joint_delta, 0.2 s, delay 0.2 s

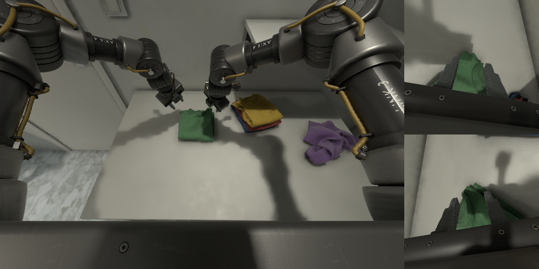R joints 106 2 -124 88 -55 -10 49, 636 -58 91, 45 0 -89, -70 -61 -36, 44. L joints 106 15 -125 89 -46 -3 28, 653 121 92, 38 -12 -92, 61 -71 35, 44. Torso joints 667. Base. Head 0 54. Camera 123 0 573, 58 0 -81, 0 -100 0

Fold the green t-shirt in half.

R517504471560529459391500 L504514498563499428387500 E500500
